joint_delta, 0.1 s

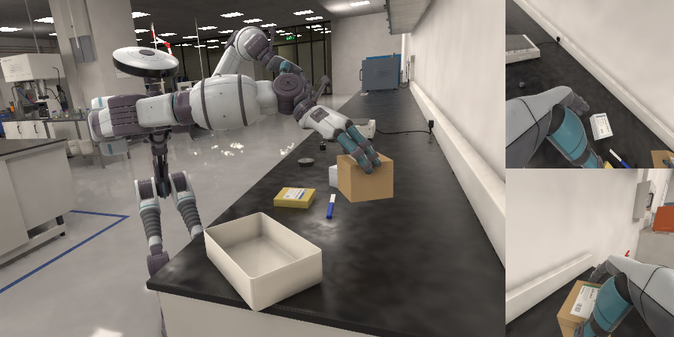R joints 134 -7 -92 58 -127 60 -74, 953 359 1040, 27 51 -82, 94 -32 11, 93, tips 21 1 154, 29 115 155, 6 114 155. L joints 80 145 -24 142 -80 55 -31, 457 479 1190, 76 -21 -61, 6 -92 39, 119, tips 21 13 152, 30 -130 154, 6 -130 154. Torso joints 299. Camera 1565 -160 1260, -90 35 -28, 39 92 -9

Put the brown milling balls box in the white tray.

R510519486524481571577485t502526500i500482501m500491500 L500501500500500500501500
